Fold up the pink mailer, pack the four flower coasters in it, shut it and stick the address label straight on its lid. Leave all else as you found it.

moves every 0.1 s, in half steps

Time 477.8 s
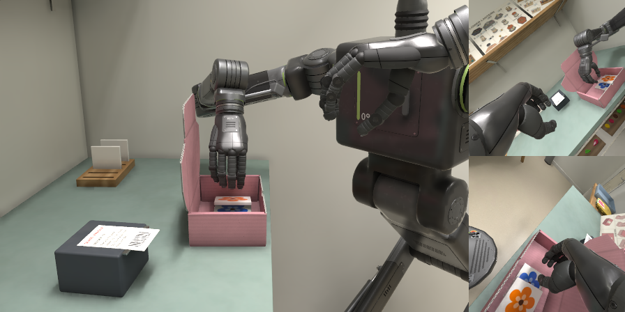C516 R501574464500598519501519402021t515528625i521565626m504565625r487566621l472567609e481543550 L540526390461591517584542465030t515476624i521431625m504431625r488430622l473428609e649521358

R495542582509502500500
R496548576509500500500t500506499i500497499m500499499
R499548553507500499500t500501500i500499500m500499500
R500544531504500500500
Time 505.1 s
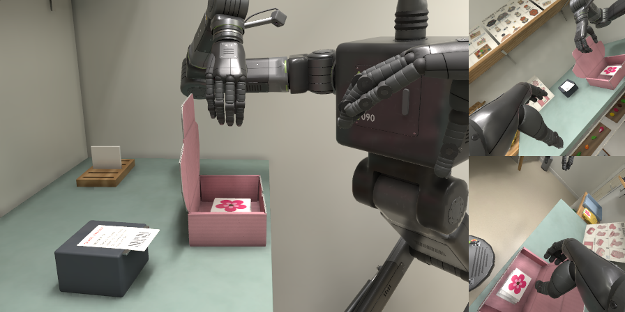C516 R501537457500599517501517401050t515515625i521580625m504580625r488580622l472581609e475526534 L545526359461591517584542465093t515507624i521399626m504399626r487399621l472400605e649525359

R501494503 L501492503
R503480504e504490495 L502476505499500502500e491504500
R503460504499500502500e508476493 L504458506e483500503
R503448504e510464494 L503448504e479490503
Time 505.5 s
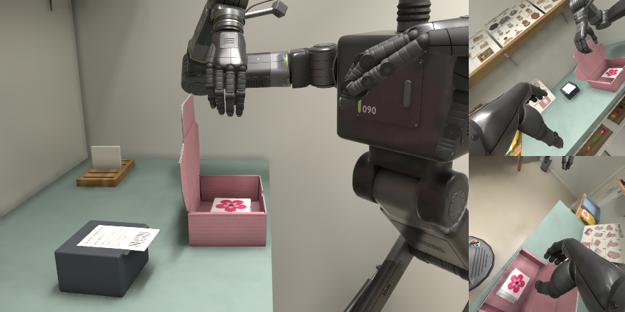C516 R501530457499599517501517401050t515515625i521580625m504580625r488580622l472581609e476523533 L545519359460590516583543465093t515507624i521399626m504399626r487399621l472400605e648525359

R503446504e508462493 L501446503e470490501
R499454502e507464495 L499452502e472488502
R497462501e508468497 L499462502e480486504
R499466502e508472497 L499466502e479488506
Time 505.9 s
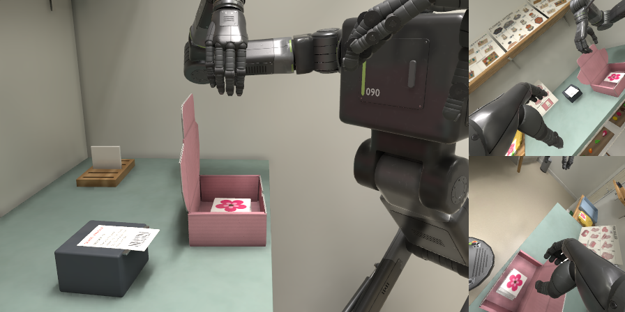C516 R501521457499599517501517401050t515515625i521580625m504580625r488580622l472581609e478515532 L545510359461590516584543465093t515507624i521399626m504399626r487399621l472400605e642523359

R501470503500500500500e509474500 L499470502e479490507
R499486502e506486501 L499486502e481500506
Le489506504
hold
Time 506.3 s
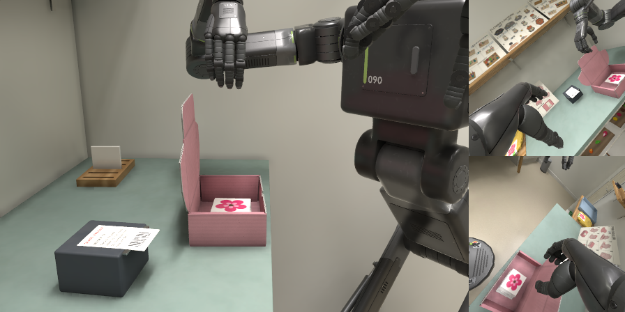C516 R501519457500599517501517401050t515515625i521580625m504580625r488580622l472581609e479512532 L545508359461590517584543465093t515507624i521399626m504399626r487399621l472400605e639522361

hold
hold
L501496503
B499502496
B498507486
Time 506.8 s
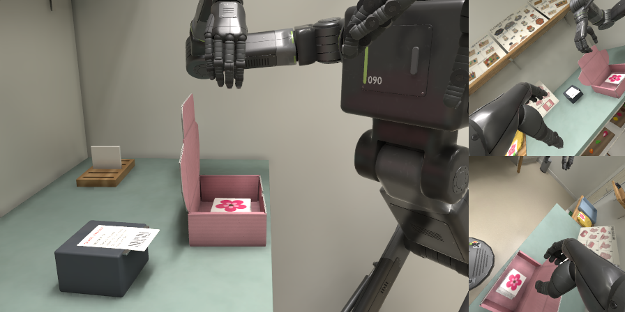C516 R501518457500599517500517401050t515515625i521580625m504580625r488580622l472581609e480512532 L544508359461590516583543465093t515507624i521399626m504399626r487399621l472400605e639522360

B497513474
B495519463
B494524452
B493529443
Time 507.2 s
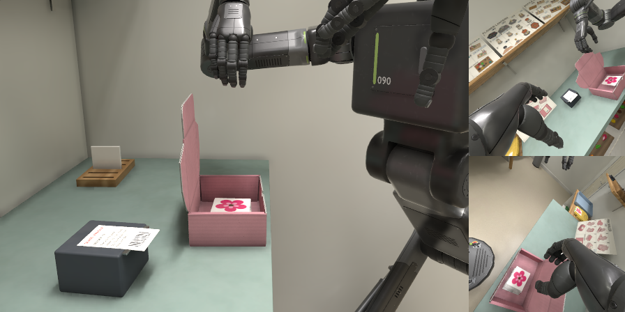C516 R504518463502599517490517402050t515515625i521580625m504580625r488580622l472581609e491512539 L537507361463591520579543456093t515507624i521399626m504399626r487399621l472400605e631522352

B493533436
B492535431
B492538424
B492539424
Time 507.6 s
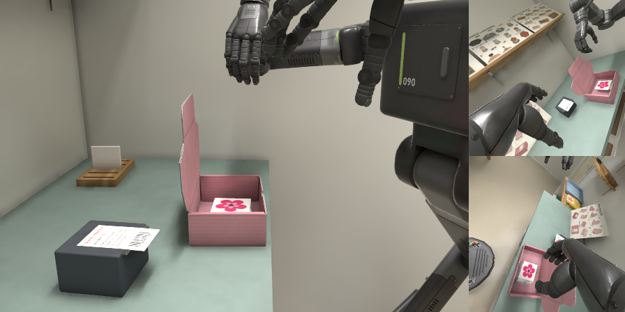C516 R513518472505599516470517406050t515515625i521580625m504580625r488580622l472581609e516512550 L524508365468590528568543441093t515507624i521399626m504399626r487399621l472400605e613522337

B492540422
B492538424
B492536428
B493534433
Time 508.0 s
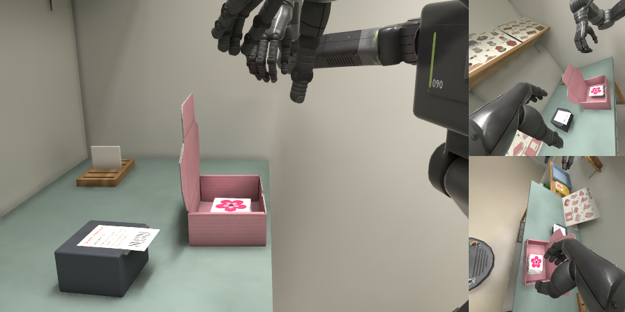C516 R524518480508599515449517416050t515515625i521580625m504580625r488580622l472581609e546512555 L510508374475590535553543426093t515507624i521399626m504399626r487399621l472400605e591522326

B493531440
B494526448
B495521457
B496516468
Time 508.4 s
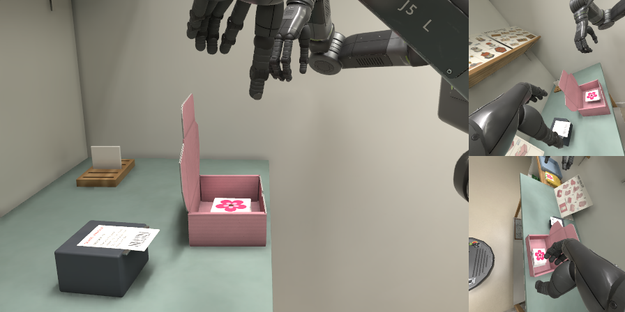C516 R533518484511599513436517425050t515515625i521580625m504580625r488580622l472581609e566512555 L502508381481590538540543419093t515507624i521399626m504399626r487399621l472400605e574522321

B497511478
B499505491
hold
hold
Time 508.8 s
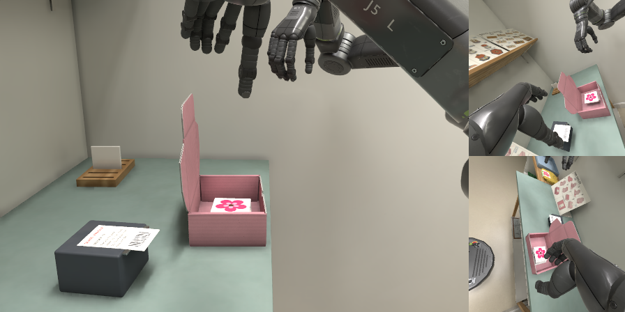C516 R535518485511599513433517428050t515515625i521580625m504580625r488580622l472581609e572512554 L500508384483590539537543417093t515507624i521399626m504399626r487399621l472400605e569522320

hold
hold
hold
hold
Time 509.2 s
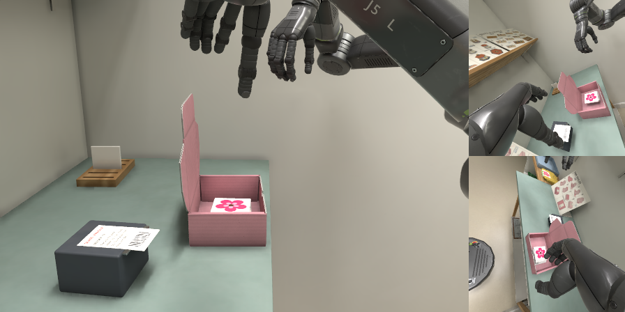C516 R535518485511599513433517428050t515515625i521580625m504580625r488580622l472581609e571512554 L500508384483590539537543417093t515507624i521399626m504399626r487399621l472400605e569522320

hold
hold
R471508515489512499500 L493504541498486495500t500497500i500501500m500503500r500505500l500504502
R438520527479522497500 L482508578499472488500t500491500i500507500m500509500r500511500l500508504
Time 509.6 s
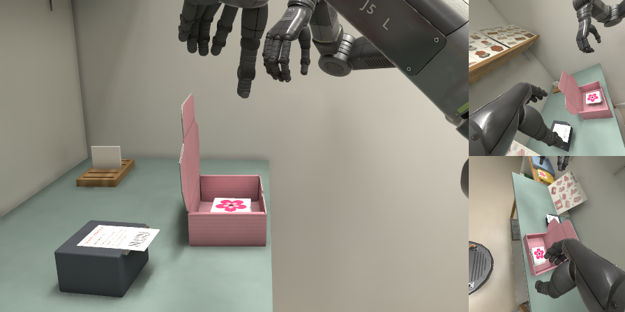C516 R533519485512599510431515430050t515515625i521580625m504580625r488580622l472581609e572513555 L499508386483591538541542419092t515507625i521400626m504400626r487399621l472400605e568522321

R424526536476526495500 L477510598498468486500t500489500i500508500m500511500r500513500l500510504
R422522535475526497500 L476510599497468487500t500490500i500506499m500511500r500513500l500510503
R422518533475528497500 L477510596499468488500t500490500i500507499m500511500r500513500l500511501
R424518532475528497500 L478508594500468487500t500489499i500509499m500512499r500512500l500513500
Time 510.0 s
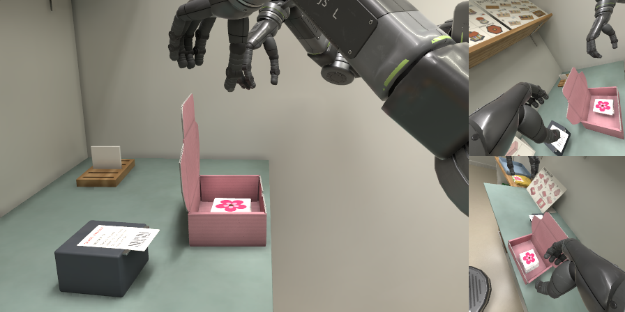C516 R513525492517598485417506445050t515515625i521580625m504580625r488580622l472581609e574519556 L493511409484593532565534433064t515492625i521411626m504415626r487418621l473416609e559522329

R423516529476526499500 L480506595500468487500t500490500i500510500m500512500r500512500l500511500
R423516529476526499500 L477506596499466488500t500490500i500511500m500512500r500512500l500512500
R421518530476528499500 L477508598499466488500t500490500i500512500m500512500r500512500l500511500
R421520530476528499500 L477508598499468488500t500490500i500512500m500511500r500505500l500505500
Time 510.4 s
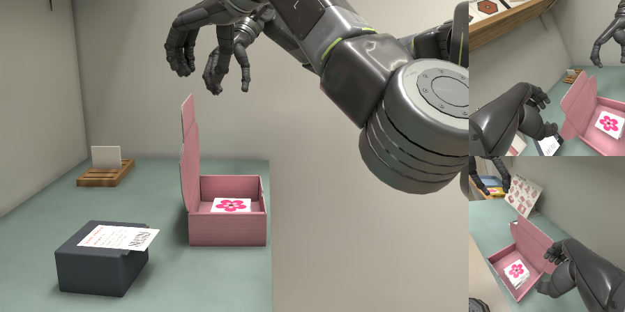C516 R495529498513593465407499463050t515515625i521580625m504580625r488580622l472581609e573523553 L487514430487595528583526451037t515480625i521425626m504430626r487433621l472431609e546519345

R422522526476528499500 L478508594499468488500t500490500i500513500m500506500r500504500l500504500
R424524523476528499500 L478508594502468487500t500500499i500501500m500501500
R428530520476528499500 L479510592502468487500t501493498i500504499m500504499
R429536518475528501500 L478514590500468487500t500497500i500503500m500502500
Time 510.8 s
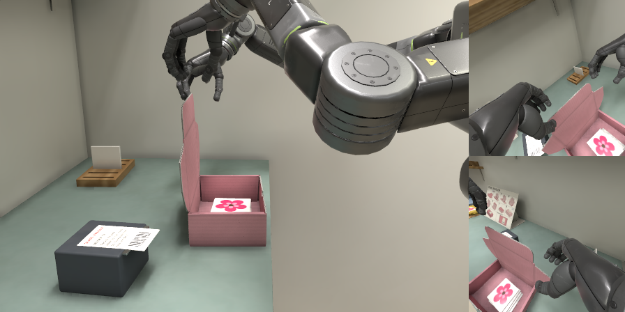C516 R478535503506584446402496483050t515515625i521580625m504580625r488580622l472581609e570527548 L482516450490596526595517473025t515473623i521432625m504435625r487435621l472433609e537516366

R432542516475528501500 L478516590500468487500t500495499i500506499m500502499
R439548510476526499500 L479518588501468489500t500491498i500507498m500501499
R444554506475528501500 L479520588501468489500t500502500i500501500m500499500
R452554503478526500500 L483518576501470489500t500497500i500502500m500501500e503472597
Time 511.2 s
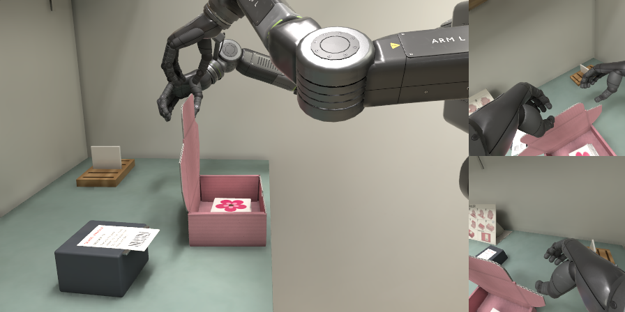C516 R464546505494572431400495504050t515515625i521580625m504580625r488580622l472581609e567533542 L476521470494597524600507496016t515468623i521437625m504436625r487435621l472433609e534511389

R471532499487516500500 L493512546501480494500t500504502i500497501m500499501
R493508496 L498502513t500498500i499500500m500501500
Lt500502501i500498501m500499501
hold
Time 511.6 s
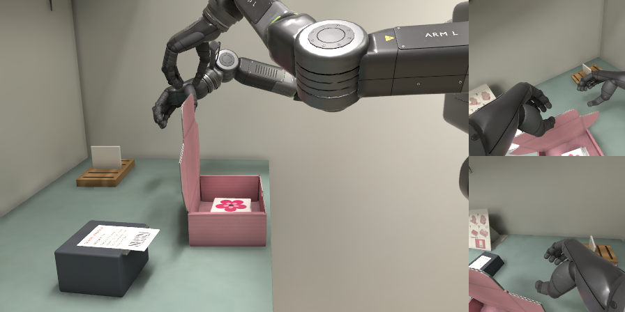C516 R462549505491570429400495508050t515515625i521580625m504580625r488580622l472581609e567535540 L475522474494597524600505502017t515469624i521436625m504436625r487435621l472433609e535509397

R502496496 Lm500499500
hold
R502496496 L503498499
R501494494
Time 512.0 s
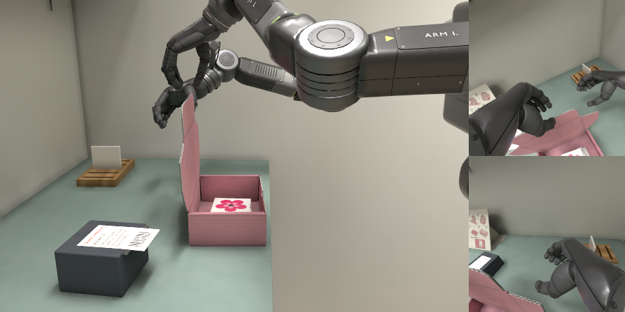C516 R462549505491570429400495508050t515515625i521580625m504580625r488580622l472581609e567535540 L475522474494597524600506502020t515471624i521436626m504435625r487435621l472433609e535509397

hold
hold
hold
hold
R500498500 L500518500501500498500
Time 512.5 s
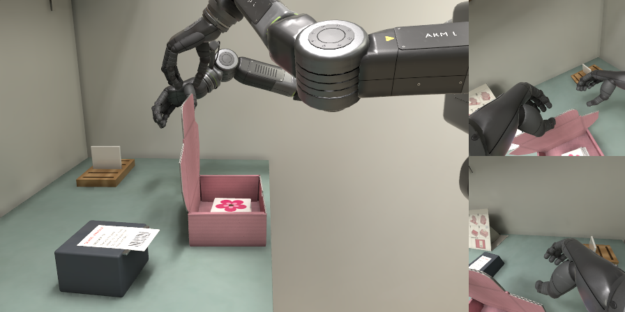C516 R461549504491570429400495508050t515515625i521580625m504580625r488580622l472581609e567535540 L475522474494597524600505502020t515471624i521436626m504435625r487435621l472433609e535509397

R498498499499500497500 L498542499500500496500
L499554497
L501550498
L504532497
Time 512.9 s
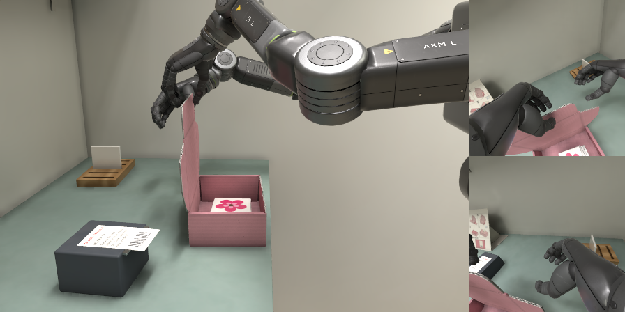C516 R461549505492570429400497508050t515515625i521580625m504580625r488580622l472581609e566534539 L475533474496597524600503502020t515471624i521436626m504435625r487435621l472433609e536515396

hold
hold
Lt500497500i500504500m500503500r500502500l500503500
Lt500495500i500506500m500505500r500505500l500505500
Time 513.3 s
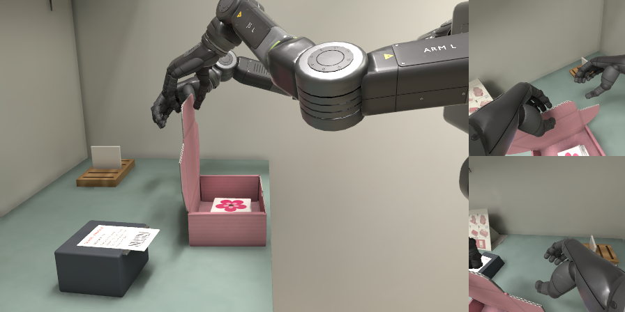C516 R461549505491570429400496508050t515515625i521580625m504580625r488580622l472581609e566534539 L475534474496597524600503502019t515470624i521436626m504436625r487435621l472434609e536516396

Lt500495500i500507500l500505500
Lt500495500i500507499m500505500r500505500l500505500
Lt500496500i500507499m500505500r500505500l500505500
Lt500495500i500506500m500505500r500505500l500505500
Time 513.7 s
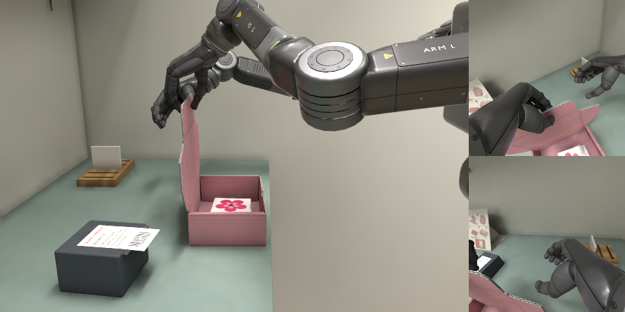C516 R461549505492570429400496508050t515515625i521580625m504580625r488580622l472581609e566534539 L475534474496597524600503502006t515465625i521445625m504442625r487441621l472440609e536516396

Lt500495500i500505500m500505500r500505500l500505500
Lt500499500m500505500r500505500l500505500
Lt500493497i499505498m500501499r500507500l500507500
Lt502480491i499511495m501503497
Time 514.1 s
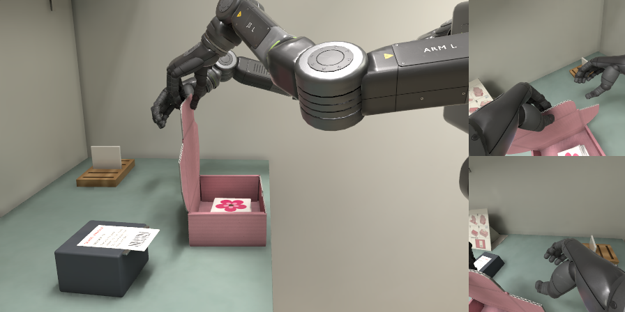C516 R461549505492570429400496508050t515515625i521580625m504580625r488580622l472581609e566534539 L475534474496597524600503502000t515463625i521448626m504447625r487448622l472447609e536516396

Lt504467484i498517492m501506496
Lt505464481i498518491m501507496r502506497l501503499
Lt505465482m500506497r502507497
hold
R505500498 Lr501506497
